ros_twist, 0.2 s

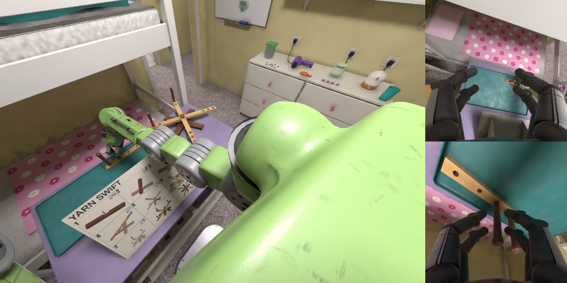R 774 -60 105, 29 30 -91, -71 71 1, 29, tips 18 -23 146, 18 22 147, -18 23 147, -18 -23 147. L 723 192 481, 57 0 -82, 20 -97 14, 65, tips 18 40 146, 18 -41 146, -18 -41 147, -18 41 146. Base. Head -50 52. Camera 84 -57 749, 39 -47 -79, -77 -64 0

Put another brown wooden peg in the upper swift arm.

right_twist: {linear: {x: 0.017, y: 0.015, z: -0.029}, angular: {x: 0.00, y: -0.02, z: 0.00}}
right_gripper: {position: 0.020}
right_thumb: {thumb_x: 0.000, thumb_y: 0.014, thumb_z: 0.000}
right_index: {index_x: 0.000, index_y: -0.018, index_z: 0.000}
right_middle: {middle_x: 0.000, middle_y: -0.015, middle_z: 0.000}
right_ring: {ring_x: 0.000, ring_y: 0.015, ring_z: 0.000}
left_twist: {linear: {x: 0.000, y: 0.000, z: 0.000}, angular: {x: 0.00, y: 0.00, z: 0.00}}
left_gripper: {position: 0.065}
left_thumb: {thumb_x: 0.000, thumb_y: 0.000, thumb_z: 0.000}
left_index: {index_x: 0.000, index_y: 0.000, index_z: 0.000}
left_middle: {middle_x: 0.000, middle_y: 0.000, middle_z: 0.000}
left_ring: {ring_x: 0.000, ring_y: 0.000, ring_z: 0.000}
cmd_vel: {linear: {x: 0.000, y: 0.000}, angular: {z: 0.00}}
head: {pan: 0.00, tilt: 0.00}
